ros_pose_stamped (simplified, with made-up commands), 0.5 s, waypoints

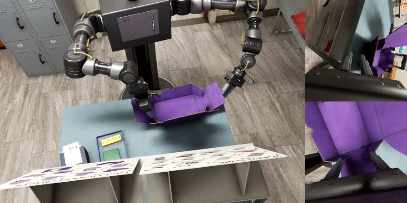R 542 -45 89, 2 24 -97, 99 -15 -2, 82. L 536 351 40, 37 -66 -66, -1 -71 71, 24. Base. Camera 1301 -112 1279, -55 6 -83, 23 97 -8
right_pose: {position: {x: 0.5421, y: -0.0448, z: 0.0890}, orientation: {x: -0.755, y: -0.644, z: -0.087, w: 0.087}}
right_gripper: {position: 0.0818}
left_pose: {position: {x: 0.5360, y: 0.3506, z: 0.0400}, orientation: {x: 0.907, y: 0.068, z: 0.174, w: 0.376}}
left_gripper: {position: 0.0235}
base: {forward: 0.0000, left: 0.0000, turn_left: 0.000}

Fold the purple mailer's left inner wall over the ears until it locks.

right_pose: {position: {x: 0.5391, y: -0.0417, z: 0.0818}, orientation: {x: -0.751, y: -0.650, z: -0.083, w: 0.083}}
right_gripper: {position: 0.0748}
left_pose: {position: {x: 0.5347, y: 0.3212, z: 0.0633}, orientation: {x: 0.916, y: 0.064, z: 0.177, w: 0.354}}
left_gripper: {position: 0.0324}
